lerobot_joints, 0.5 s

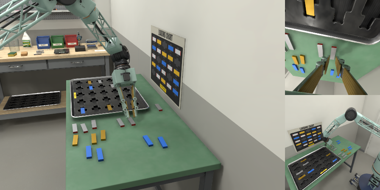R joints -34 58 82 -33 64 -38, 797 322 51, 4 -57 -82, 100 6 0, 27. Torso joints 227. Base. Camera 534 -812 651, 26 88 -39, 96 -28 0
{"j1.pos": -34.4, "j2.pos": 58.2, "j3.pos": 81.7, "j4.pos": -33.4, "j5.pos": 63.9, "j6.pos": -37.9, "grip.pos": 15, "t1.pos": 227.0, "forward.pos": 0.0, "left.pos": 0.0, "turn_left.pos": 0.0}

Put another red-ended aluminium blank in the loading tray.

{"j1.pos": -34.3, "j2.pos": 59.5, "j3.pos": 81.7, "j4.pos": -33.7, "j5.pos": 62.9, "j6.pos": -37.3, "grip.pos": 17, "t1.pos": 227.0, "forward.pos": 0.0, "left.pos": 0.0, "turn_left.pos": 0.0}
